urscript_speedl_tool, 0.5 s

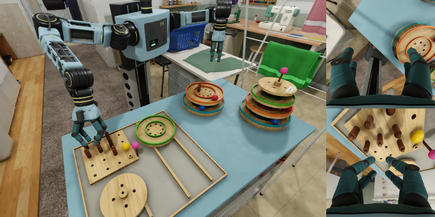R -270 434 360, 4 91 -40, 100 -1 7, 21, tips 19 -19 131, 19 19 131, -19 19 131, -19 -18 131. L 287 331 880, 0 100 0, -23 0 -97, 112, tips 19 66 131, 19 -66 131, -19 -66 131, -19 66 131. Base. Camera 555, -2 63 77, 100 3 0

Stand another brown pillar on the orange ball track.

speedl(in_tool([0.009, -0.052, 0.069, 0.02, 0.00, 0.06]), a=5) # right
rq_move(206) # right
set_thumb([0.000, 0.000, 0.000]) # right
set_index([0.000, 0.000, 0.000]) # right
set_middle([0.000, 0.000, 0.000]) # right
set_ring([0.000, 0.000, 0.000]) # right
speedl(in_tool([0.000, 0.000, 0.000, 0.00, 0.00, 0.00]), a=5) # left
rq_move(0) # left
set_thumb([0.000, 0.000, 0.000]) # left
set_index([0.000, 0.000, 0.000]) # left
set_middle([0.000, 0.000, 0.000]) # left
set_ring([0.000, 0.000, 0.000]) # left
set_base([0.000, 0.000, 0.000])
